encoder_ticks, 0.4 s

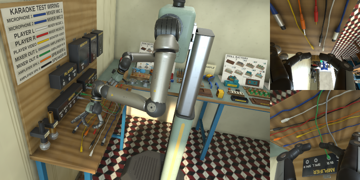R joints 10 22 -42 110 -59 -85 26, 432 -83 128, 40 -4 -92, 20 98 5, 19, tips 0 -19 129, 23 100 132, 0 18 131, -23 102 129. L joints -8 27 -14 106 -12 -99 30, 398 364 96, 2 44 -90, -100 0 -2, 19, tips 0 19 129, 23 -103 129, 0 -17 131, -23 -102 130. Torso joints 935. Base. Camera 12 1140 821, 17 -86 -48, -97 -24 9
2158,2294,1574,3305,1382,1085,2342,19,0,-19,129,23,100,132,0,18,131,-23,102,129,1957,2351,1886,3259,1909,924,2392,19,0,19,129,23,-103,129,0,-17,131,-23,-102,130,935,0,0,2048

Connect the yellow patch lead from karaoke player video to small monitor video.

2126,2299,1542,3311,1474,991,2458,19,0,-19,129,23,102,129,0,18,131,-23,103,129,1992,2330,1938,3147,1964,939,2433,19,0,19,129,23,-103,129,0,-18,131,-23,-102,130,935,0,0,2048
